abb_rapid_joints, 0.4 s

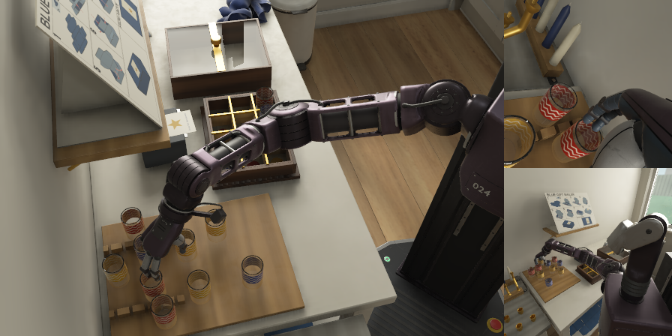R joints 56 58 -36 65 64 -67 0, 580 -459 111, -1 1 -100, 100 -8 -1, 62, tips 13 2 105, 20 77 105, 5 77 105, -9 33 56, -18 33 50. Torso joints 592. Base. Camera 900 -4 1102, -49 -37 -79, -61 79 0
MoveAbsJ [56.0,58.2,-35.7,64.5,64.2,-66.8,-0.3], vmax, fine, tool0;
g_MoveTo 62.5;
Set_thumb [12.7,1.7,104.6];
Set_index [20.2,76.8,105.4];
Set_middle [4.9,76.7,105.3];
Set_ring [-8.7,33.4,55.7];
Set_little [-18.3,33.2,50.2];
Set_torso [592.0];
Set_base [0.0,0.0,0.0];

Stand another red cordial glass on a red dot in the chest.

MoveAbsJ [66.1,48.0,-37.2,41.8,61.2,-63.0,-12.9], vmax, fine, tool0;
Set_thumb [12.7,1.5,104.6];
Set_index [20.2,76.9,105.3];
Set_ring [-8.8,33.3,55.6];
Set_little [-18.1,33.3,49.8];
Set_base [0.0,-0.1,0.0];
